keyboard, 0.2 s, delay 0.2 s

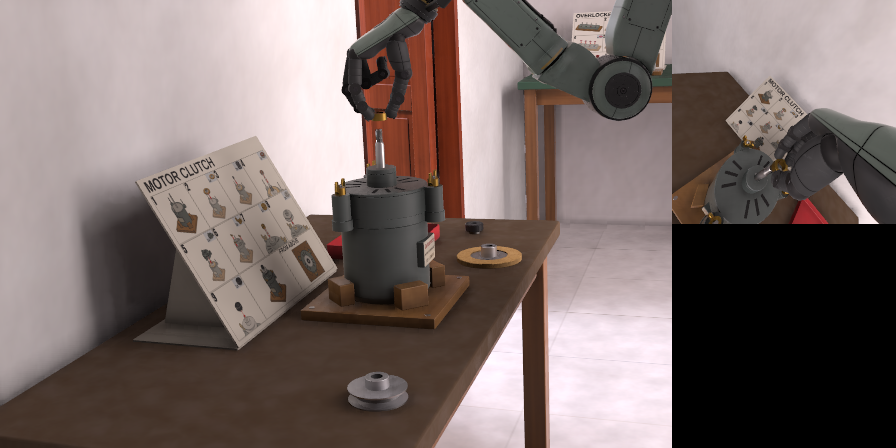R 58 205 1595, -1 100 0, -100 -1 8, 17, tips 20 38 148, 30 73 150, 8 73 149, -14 51 67. Camera 539, -2 24 97, 100 7 0

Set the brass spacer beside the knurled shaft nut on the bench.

> d23 f21 w30 e1 x15
